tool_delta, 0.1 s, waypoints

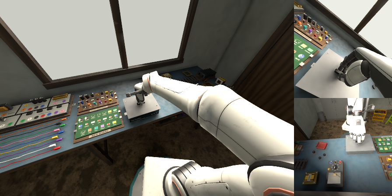R -44 517 473, -1 100 1, -35 -1 94, 8, tips 21 51 177, 33 80 178, 10 80 177, -15 61 79, -31 60 72. Base. Head 4 45. Camera 606, 0 71 70, 100 0 0

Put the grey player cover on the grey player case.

R500500505500500500492t503525491i497487495m498490495r500501500l501499501 B500500500 E505499
